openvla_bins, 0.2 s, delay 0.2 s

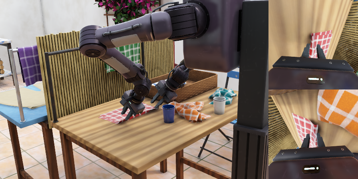R 107 73 1583, -55 68 48, 56 73 -38, 24. L -41 121 1456, -37 64 67, -57 -73 38, 24. Camera 583, -5 -95 -29

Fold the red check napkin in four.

125 114 123 120 136 114 79 123 117 117 120 131 121 70
